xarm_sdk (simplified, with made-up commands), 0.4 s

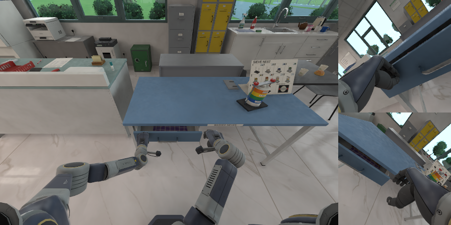R 480 -204 894, 24 0 -97, 97 0 24, 50, tips 15 15 124, 21 79 125, 4 79 125, -13 79 122, -28 82 109. L 624 159 735, 62 4 -78, -78 -6 -63, 0, tips 15 -38 124, 21 -49 125, 4 -43 122, -13 -50 121, -28 -53 109. Base. Head 0 44. Camera 111 2 1478, 72 0 -70, 0 -100 0
right.set_servo_cartesian([480.0, -203.9, 893.8, 166.1, 0.1, 89.7])
right.set_gripper_position(438)
right.move_thumb(14.9, 14.6, 124.2)
right.move_index(20.8, 78.8, 125.2)
right.move_middle(4.0, 79.5, 125.3)
right.move_ring(-12.6, 79.4, 121.8)
right.move_little(-27.6, 81.6, 109.4)
left.set_servo_cartesian([623.8, 159.5, 735.1, -141.2, -0.2, -86.1])
left.set_gripper_position(0)
left.move_thumb(14.7, -37.9, 123.8)
left.move_index(20.9, -49.0, 125.0)
left.move_middle(4.4, -43.3, 122.2)
left.move_ring(-12.6, -49.8, 121.3)
left.move_little(-27.6, -52.8, 109.2)
base.move(0.0, 0.0, 0.0)
head.move(0.0, 44.1)

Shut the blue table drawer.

right.set_servo_cartesian([481.0, -204.0, 893.0, 166.2, 0.0, 89.7])
right.set_gripper_position(441)
right.move_thumb(15.0, 14.8, 124.2)
right.move_index(20.7, 78.3, 125.2)
right.move_middle(4.0, 79.6, 125.3)
right.move_ring(-12.6, 79.6, 121.8)
right.move_little(-27.6, 81.4, 109.3)
left.set_servo_cartesian([655.2, 158.6, 734.1, -140.5, 0.1, -89.3])
left.move_thumb(14.7, -40.8, 121.8)
left.move_index(20.9, -48.0, 125.0)
left.move_middle(3.5, -49.5, 125.3)
left.move_ring(-12.8, -51.4, 121.7)
left.move_little(-27.6, -52.7, 109.2)
